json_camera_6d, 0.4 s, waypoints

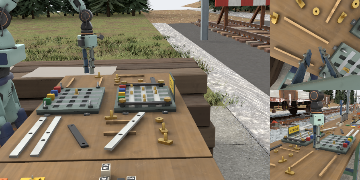R -245 -109 1946, 3 98 22, 71 13 -69, 34. Base. Camera 439, -2 -97 -24
{"arm": {"position": [-0.245, -0.109, 1.946], "rotation": [0.707, -0.175, 0.685, 0.707, 0.135, -0.694], "gripper": 0.034}, "base": [0.000, 0.000, 0.000]}

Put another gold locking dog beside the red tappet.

{"arm": {"position": [-0.229, -0.137, 2.055], "rotation": [0.941, -0.100, 0.324, 0.338, 0.201, -0.919], "gripper": 0.034}, "base": [0.000, 0.000, 0.000]}
